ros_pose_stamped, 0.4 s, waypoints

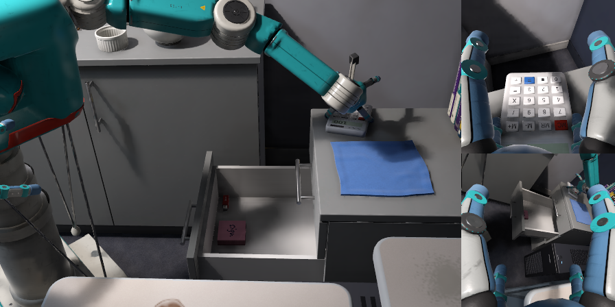R 392 -61 587, -31 85 -43, 95 28 -13, 126, tips 0 -73 123, 72 0 123, 0 72 123, -72 0 123. L 390 800 348, -40 75 -52, 44 66 61, 126, tips 0 73 123, 73 0 123, 0 -82 118, -76 0 121. Camera 1103 -178 1056, -63 50 -60, 65 76 -6
right_pose: {position: {x: 0.3919, y: -0.0606, z: 0.5873}, orientation: {x: -0.535, y: -0.655, z: -0.273, w: 0.460}}
right_gripper: {position: 0.1261}
right_thumb: {thumb_x: 0.0000, thumb_y: -0.0725, thumb_z: 0.1232}
right_index: {index_x: 0.0724, index_y: 0.0000, index_z: 0.1233}
right_middle: {middle_x: 0.0000, middle_y: 0.0724, middle_z: 0.1233}
right_ring: {ring_x: -0.0724, ring_y: 0.0000, ring_z: 0.1233}
left_pose: {position: {x: 0.3898, y: 0.8003, z: 0.3482}, orientation: {x: -0.123, y: -0.862, z: -0.395, w: 0.291}}
left_gripper: {position: 0.1261}
left_thumb: {thumb_x: 0.0000, thumb_y: 0.0728, thumb_z: 0.1233}
left_index: {index_x: 0.0730, index_y: 0.0000, index_z: 0.1234}
left_middle: {middle_x: 0.0000, middle_y: -0.0820, middle_z: 0.1180}
left_ring: {ring_x: -0.0755, ring_y: 0.0000, ring_z: 0.1211}

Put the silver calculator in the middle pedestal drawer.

right_pose: {position: {x: 0.3917, y: -0.0607, z: 0.5874}, orientation: {x: -0.534, y: -0.655, z: -0.274, w: 0.459}}
left_pose: {position: {x: 0.3821, y: 0.7851, z: 0.3764}, orientation: {x: -0.123, y: -0.862, z: -0.396, w: 0.290}}
left_thumb: {thumb_x: 0.0000, thumb_y: 0.0732, thumb_z: 0.1230}
left_index: {index_x: 0.0722, index_y: 0.0000, index_z: 0.1233}
left_middle: {middle_x: 0.0000, middle_y: -0.0739, middle_z: 0.1224}
left_ring: {ring_x: -0.0671, ring_y: -0.0010, ring_z: 0.1243}
